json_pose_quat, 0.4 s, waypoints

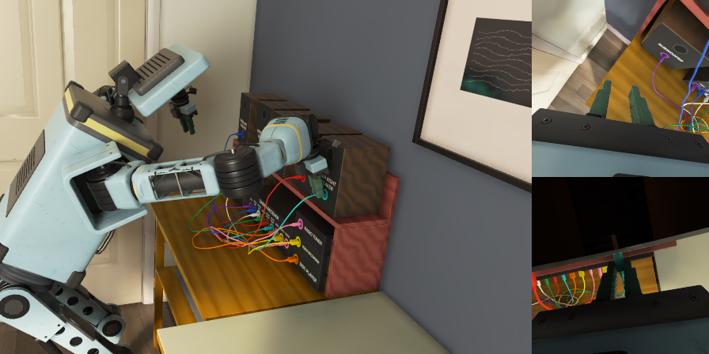R 635 -282 1050, 37 0 -93, -2 -100 0, 11. L 450 441 1045, 33 16 -93, 42 -91 0, 29. Base. Camera -68 -1401 1537, 41 85 -33, 91 -40 9
{"right": {"position": [0.635, -0.282, 1.050], "rotation": [0.001, 0.982, -0.008, 0.189], "gripper": 0.011}, "left": {"position": [0.450, 0.441, 1.045], "rotation": [0.042, -0.960, -0.209, -0.183], "gripper": 0.029}, "base": [0.000, 0.000, 0.000]}

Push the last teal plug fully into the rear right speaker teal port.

{"right": {"position": [0.652, -0.284, 1.050], "rotation": [0.001, 0.978, -0.011, 0.208], "gripper": 0.000}, "left": {"position": [0.452, 0.441, 1.046], "rotation": [0.041, -0.960, -0.207, -0.185]}}
